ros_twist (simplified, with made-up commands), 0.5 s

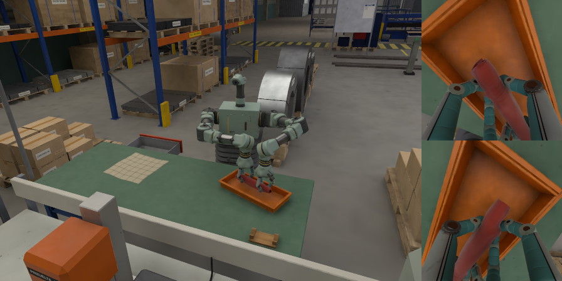R 517 100 900, -1 -1 -100, -86 51 0, 17, tips 0 -21 146, 8 11 143, -8 11 142. L 586 212 900, 0 0 -100, 86 -52 0, 19, tips 0 23 146, 7 -12 142, -9 -12 143. Base. Camera 1904 263 1814, -87 -22 -43, -23 97 -3

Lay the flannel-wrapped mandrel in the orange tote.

right_twist: {linear: {x: 0.000, y: -0.003, z: -0.048}, angular: {x: 0.00, y: 0.00, z: 0.00}}
right_gripper: {position: 0.026}
right_thumb: {thumb_x: 0.000, thumb_y: -0.051, thumb_z: 0.016}
right_index: {index_x: 0.049, index_y: 0.029, index_z: 0.020}
right_middle: {middle_x: -0.048, middle_y: 0.029, middle_z: 0.020}
left_twist: {linear: {x: 0.000, y: 0.000, z: -0.046}, angular: {x: 0.00, y: 0.00, z: 0.00}}
left_gripper: {position: 0.026}
left_thumb: {thumb_x: 0.000, thumb_y: 0.052, thumb_z: 0.014}
left_index: {index_x: 0.049, index_y: -0.027, index_z: 0.018}
left_middle: {middle_x: -0.050, middle_y: -0.028, middle_z: 0.018}
cmd_vel: {linear: {x: 0.000, y: 0.000}, angular: {z: 0.000}}
